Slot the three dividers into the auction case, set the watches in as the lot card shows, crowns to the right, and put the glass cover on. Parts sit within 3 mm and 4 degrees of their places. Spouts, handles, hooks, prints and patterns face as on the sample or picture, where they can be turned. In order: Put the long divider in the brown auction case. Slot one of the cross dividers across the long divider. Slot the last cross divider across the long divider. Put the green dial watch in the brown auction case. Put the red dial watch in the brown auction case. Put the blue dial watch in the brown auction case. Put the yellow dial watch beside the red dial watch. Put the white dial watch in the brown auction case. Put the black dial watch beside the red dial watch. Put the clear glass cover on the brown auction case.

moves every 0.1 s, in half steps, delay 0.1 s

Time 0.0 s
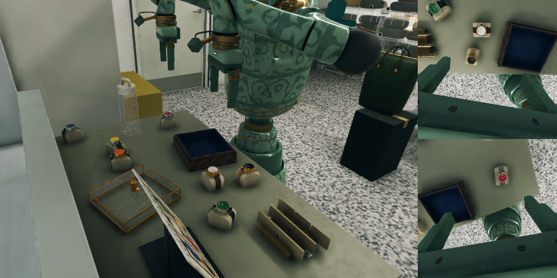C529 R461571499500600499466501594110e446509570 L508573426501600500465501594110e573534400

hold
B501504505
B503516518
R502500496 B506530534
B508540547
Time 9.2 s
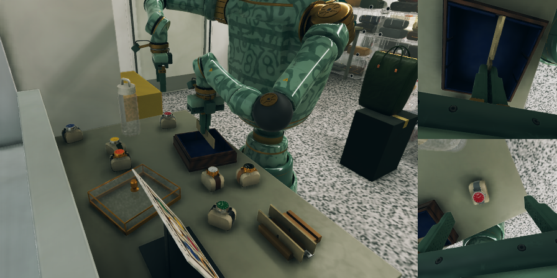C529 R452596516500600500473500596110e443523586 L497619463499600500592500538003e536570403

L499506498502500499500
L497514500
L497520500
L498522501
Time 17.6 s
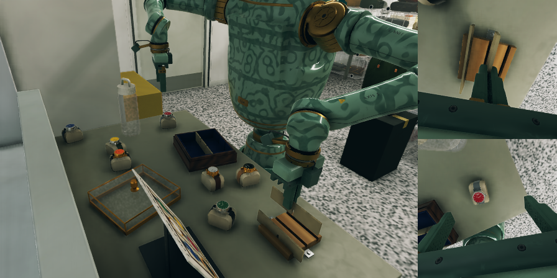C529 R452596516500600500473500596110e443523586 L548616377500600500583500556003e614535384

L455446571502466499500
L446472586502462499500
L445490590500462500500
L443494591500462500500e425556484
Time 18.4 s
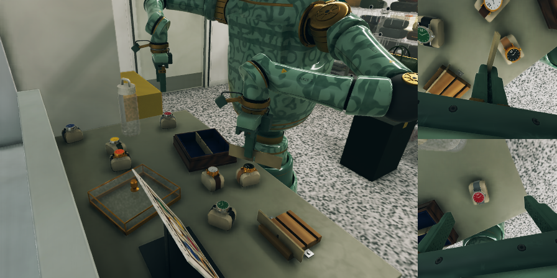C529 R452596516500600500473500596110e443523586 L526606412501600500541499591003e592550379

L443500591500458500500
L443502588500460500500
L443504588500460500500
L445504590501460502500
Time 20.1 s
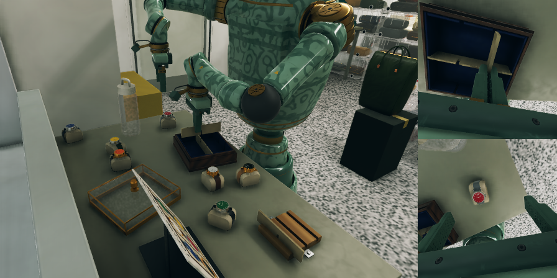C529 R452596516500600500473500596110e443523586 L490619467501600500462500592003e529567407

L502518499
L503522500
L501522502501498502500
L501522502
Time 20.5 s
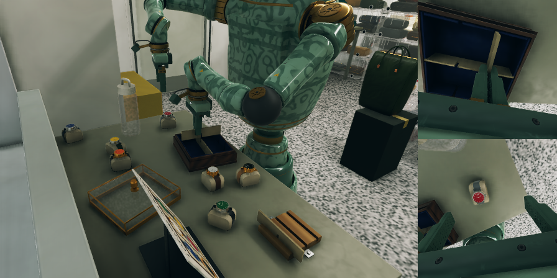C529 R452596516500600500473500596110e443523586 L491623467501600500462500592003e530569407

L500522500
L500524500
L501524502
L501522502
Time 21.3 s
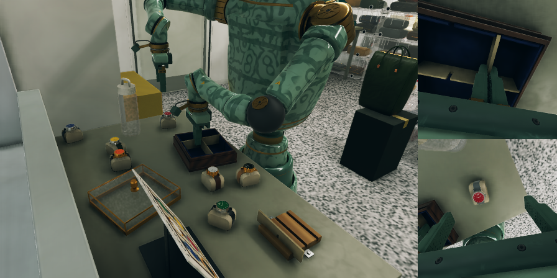C529 R452596516500600500473500596110e443523586 L491632467500600500461500592003e534575409

hold
hold
hold
L500508500502500499510
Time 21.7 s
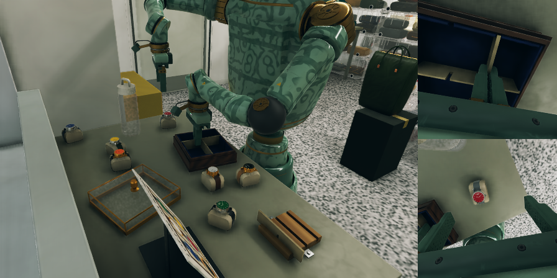C529 R452596516500600500473500596110e443523586 L491632467499600500461500592003e534575409

L500504500
L500502500
L501496502502500499500
hold
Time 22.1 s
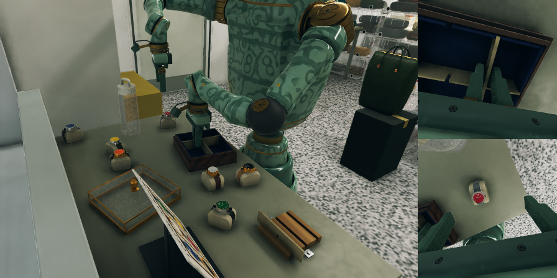C529 R452596516500600500473500596110e443523586 L491633467500600501461499592013e534576410

L500498500
hold
hold
hold
L502482499500500500534
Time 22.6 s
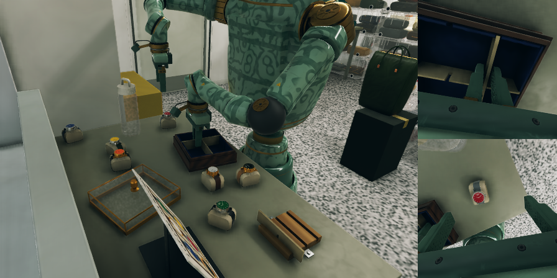C529 R452596516500600500473500596110e443523586 L491633467501600501462499592013e534576409

L502460499
L506434492500506500500
L513420479499512498500
L526424456499522498500e510450453
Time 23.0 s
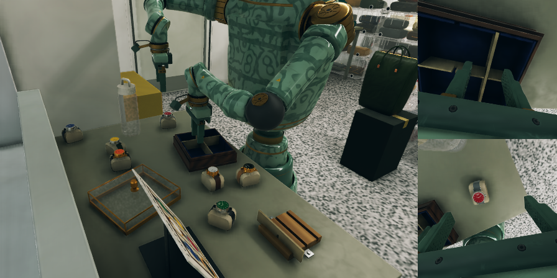C529 R452596516500600500473500596110e443523586 L491624466500600501463499593047e532570407

L536440437500530500500e538464443
L544464422500534500500e564478439
L550484412499534498500e581488441
L550494410499534498500e592494448
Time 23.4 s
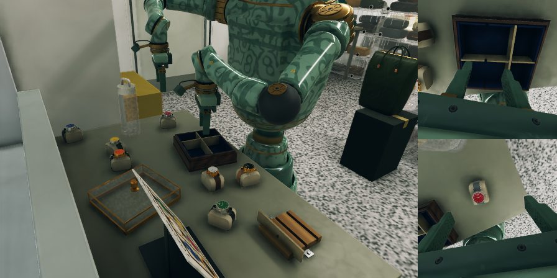C529 R452596516500600500473500596110e443523586 L498611454500600501482499598047e540562395

L549498408499536498500
L549498408500536500500
L550498410500534500500
L549500408499534498500
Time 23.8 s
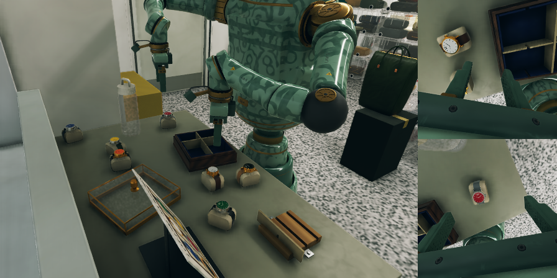C529 R452596516500600500473500596110e443523586 L508611434500600501508499600047e561560384

L547502409499534498500
L547502409500536500500
L548502411500536500500
L548502411498534501500
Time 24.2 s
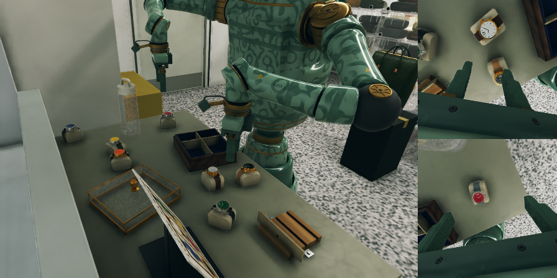C529 R452596516500600500473500596110e443523586 L518611414500600501534499594047e582555380

L547502409498534501500
L547504409498536501500
L547504409498536501500
L547504409498534501500
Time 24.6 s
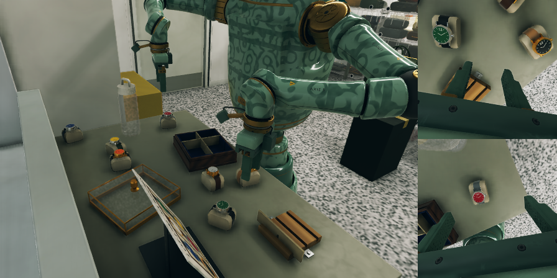C529 R452596516500600500473500596110e443523586 L529611394500600500557500582047e599547380

L548506411500534500500
L548506411500534500500
L547508409498534501500
L543512417498526501500
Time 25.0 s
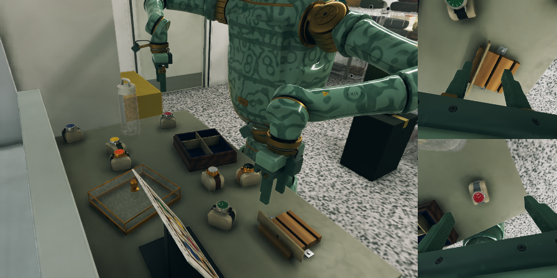C529 R452596516500600500473500596110e443523586 L539613374500600501576499565047e609540382

L536514431497516500500
L525518451497508500500
L514518473
L505512491
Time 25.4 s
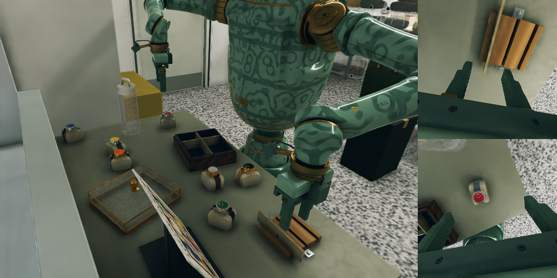C529 R452596516500600500473500596110e443523586 L547616359500600500584500554047e611538383

hold
hold
hold
L491504518500502500466
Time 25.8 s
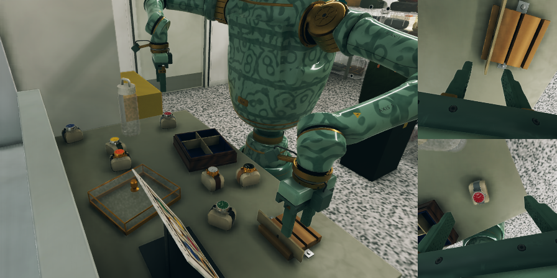C529 R452596516500600500473500596110e443523586 L548618358500600500584500554047e611538382

L482514535
L472530551
L468542558
L478548542
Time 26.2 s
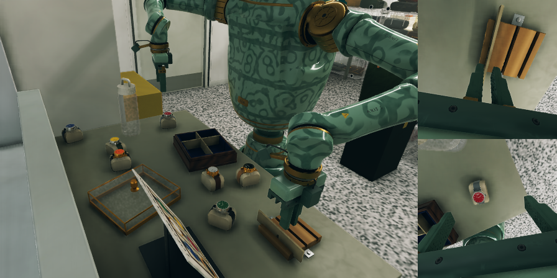C529 R452596516500600500473500596110e443523586 L544621364500600500585500553013e609541382

L492546519500500497500
L498536504
L500524500500500500500
L500512500
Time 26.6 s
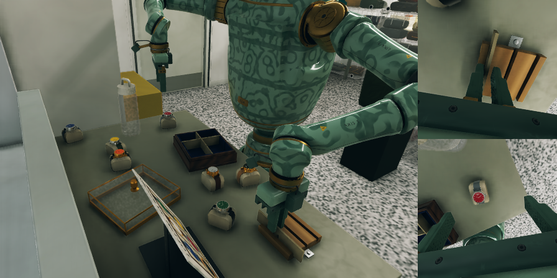C529 R452596516500600500473500596110e443523586 L541631370501600500585499553013e606547382

hold
hold
hold
L501500502500500500487
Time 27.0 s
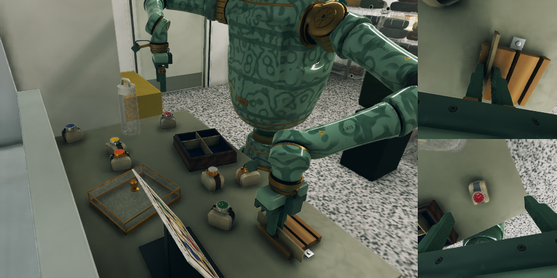C529 R452596516500600500473500596110e443523586 L541632370501600500585499553013e605548382

hold
hold
hold
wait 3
L500480500
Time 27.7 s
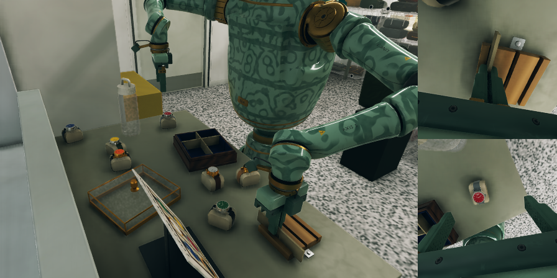C529 R452596516500600500473500596110e443523586 L541632370501600500585499553003e605548382

L501456502
L501428504500498500500
L496412511500494500500
L484410531500482500500
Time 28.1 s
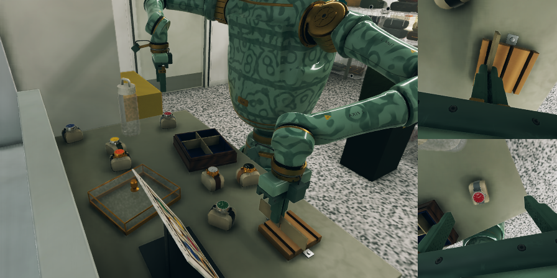C529 R452596516500600500473500596110e443523586 L541621370501600500584500554003e607544382

L472422554502470499500
L462450573502462499500
L455474587502458499500
L451488592502456499500
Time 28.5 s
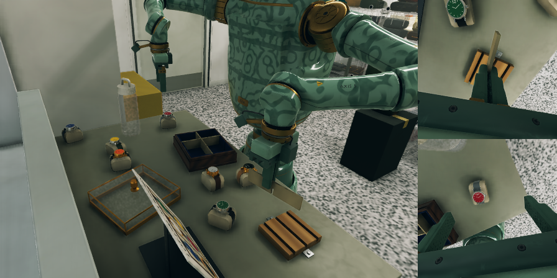C529 R452596516500600500473500596110e443523586 L534607383501600500569500572003e606541381

L450494596500456500500
L450498596500456500500
L451500592500456500500
L451500592502456499500
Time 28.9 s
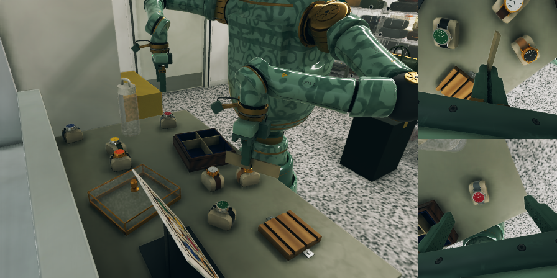C529 R452596516500600500473500596110e443523586 L523607403501600500542500591003e593550379

L450502593503456500500
L450502596501454502500
L451504595500456500500
L451504592500456500500
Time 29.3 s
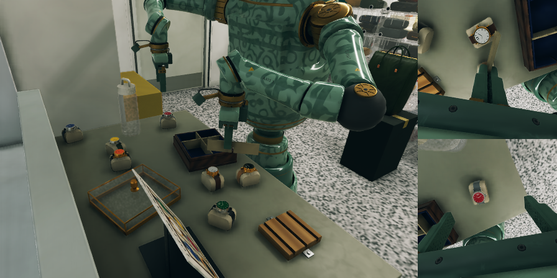C529 R452596516500600500473500596110e443523586 L512607424501600500510500599003e572556381

L451506592500454500500
L451510592501454502500e402516542
L452516589501458502500e411522550
L459530576501466502500
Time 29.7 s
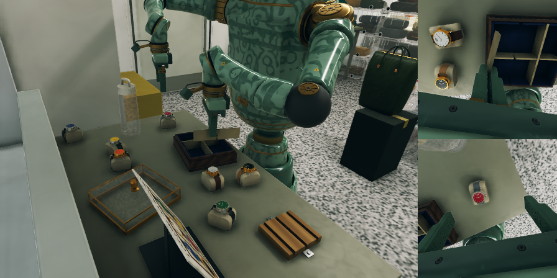C529 R452596516500600500473500596110e443523586 L502609444501600500477500597003e550559388

L467544561501474502500
L482544535501484502500
L494534515
L500518503
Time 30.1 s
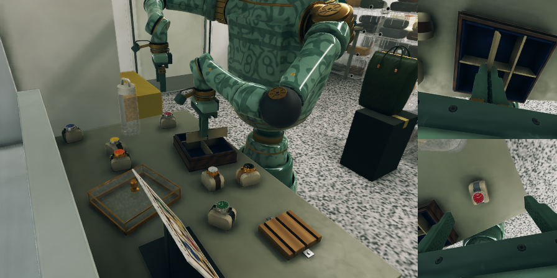C529 R452596516500600500473500596110e443523586 L496618455501600500462500592003e539565397

hold
hold
L500500500
L500502500
L500508500
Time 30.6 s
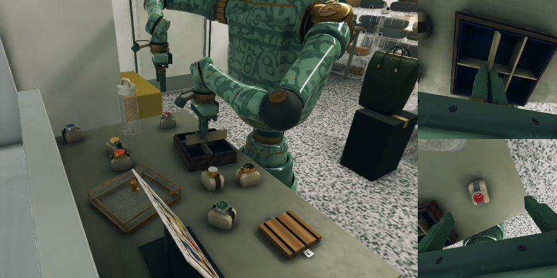C529 R452596516500600500473500596110e443523586 L496619455500600501462500592003e539567398

L500516500
L500522500
L500522500
L502522499500500500500
